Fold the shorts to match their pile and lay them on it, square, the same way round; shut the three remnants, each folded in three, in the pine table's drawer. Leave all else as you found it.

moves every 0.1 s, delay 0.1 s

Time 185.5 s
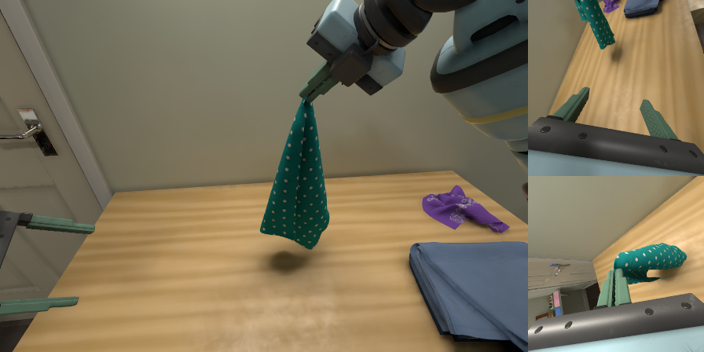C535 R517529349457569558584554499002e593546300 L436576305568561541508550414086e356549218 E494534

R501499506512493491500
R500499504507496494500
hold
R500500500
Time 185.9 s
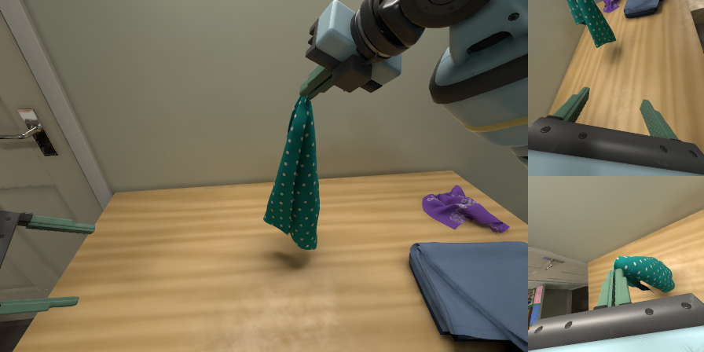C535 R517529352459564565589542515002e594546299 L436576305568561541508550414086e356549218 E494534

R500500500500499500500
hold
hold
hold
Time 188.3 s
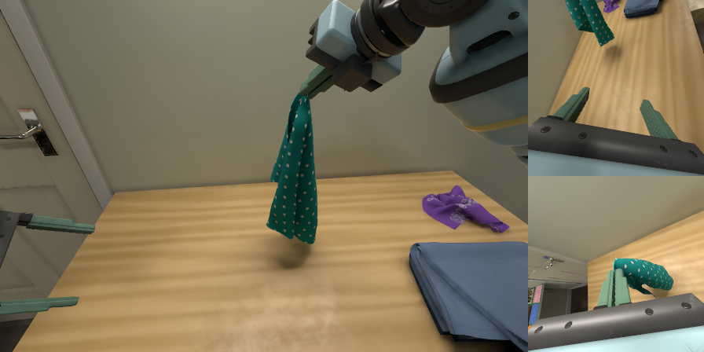C535 R517529352458564564589542516002e594546299 L436576305568561541508550414086e356549218 E494534

hold
hold
hold
hold
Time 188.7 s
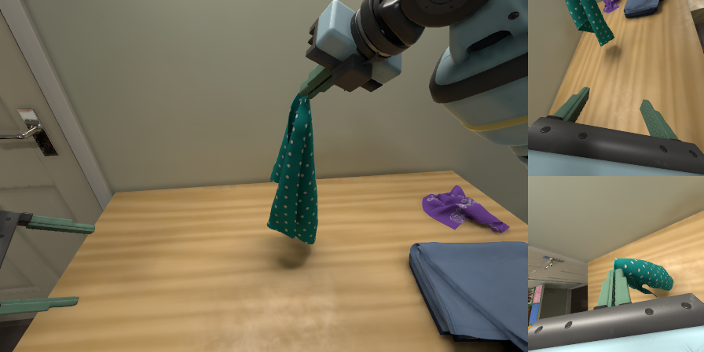C535 R517529352458564564589542516002e594546299 L436576305568561541508550414086e356549218 E494534

hold
hold
hold
R500500500506491491500
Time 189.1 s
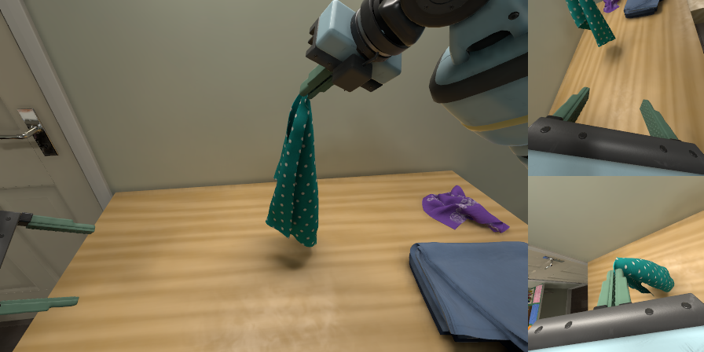C535 R517529352458564564589542516002e594546299 L436576305568561541508550414086e356549218 E494534

R500500500513482481500
R500500500515477477500
R501500500514477477500e506491497
R501500500514478477500
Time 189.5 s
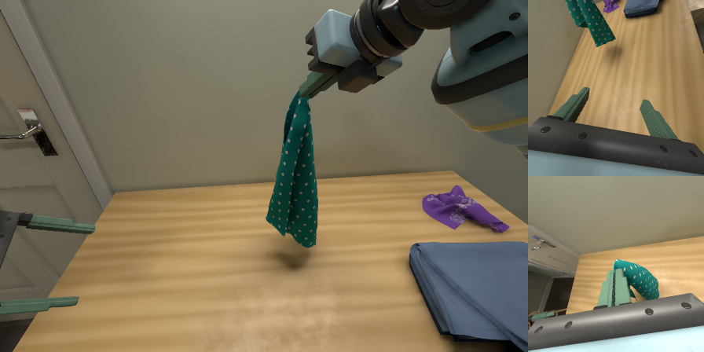C535 R517529352458564565590518540002e595544299 L436576305568561541508550414086e356549218 E494534

R500500499515477477500
R500500499515477477500
R500499500515477478500
R500499500514478478500
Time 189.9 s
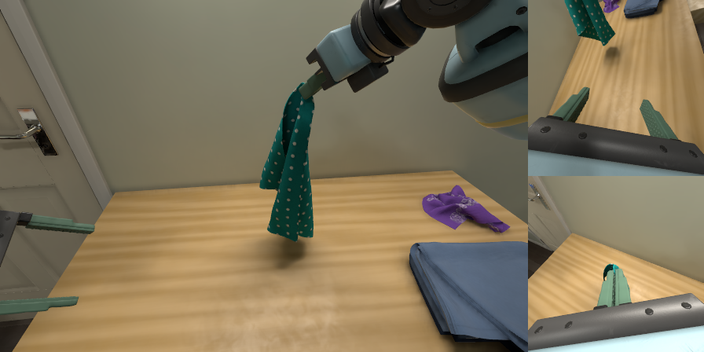C535 R517529351459564565571479567002e598541297 L436576305568561541508550414086e356549218 E494534

R500500500514478477500
R500500500515477477500
R500500501515477477500e505494497
R500500500515477477500
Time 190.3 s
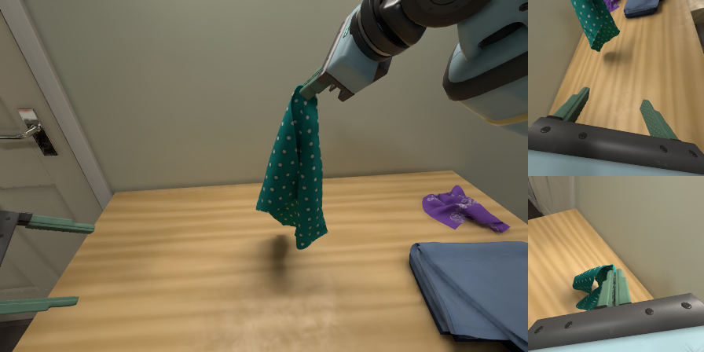C535 R517529351458564565528441576002e600538296 L436576305568561541508550414086e356549218 E494534

R500500500514478477500
R500499500515478477500
R500500500515477477500
R500500500514477477500
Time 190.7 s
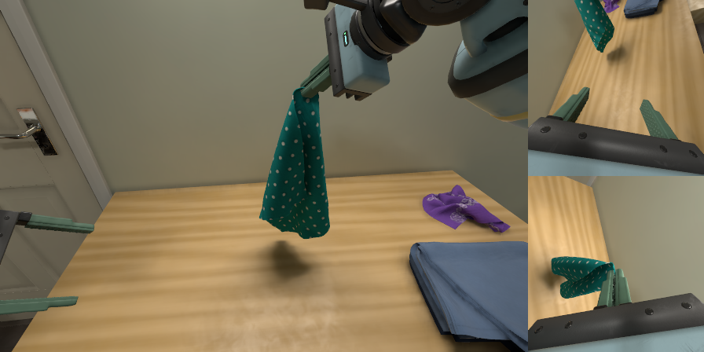C535 R517528352459564565487425565002e600536295 L436576305568561541508550414086e356549218 E494534

R500500500514477477500
R500500500515477478500e505493496
R500500500515477478500
R500500499515478477500
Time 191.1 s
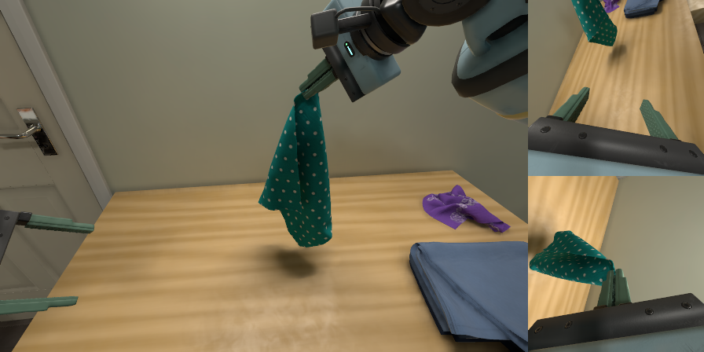C535 R517529352458564564444426537002e602534294 L436576305568561541508550414086e356549218 E494534

R500500500515478477500
R500500500515477477500
R500500500513479479500
R500500500508487486500
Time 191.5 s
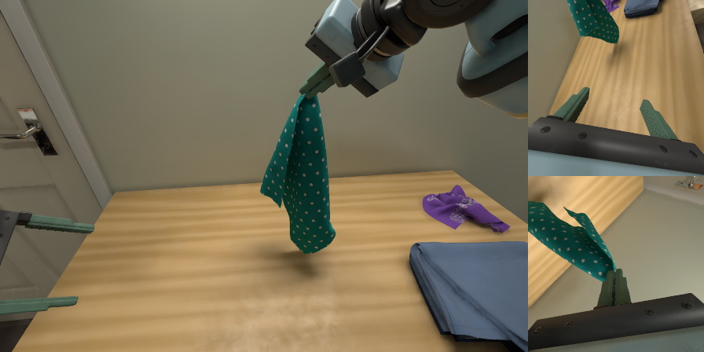C535 R517529351458564565414450494002e603532293 L436576305568561541508550414086e356549218 E494534

R500500500503495495500
hold
hold
hold
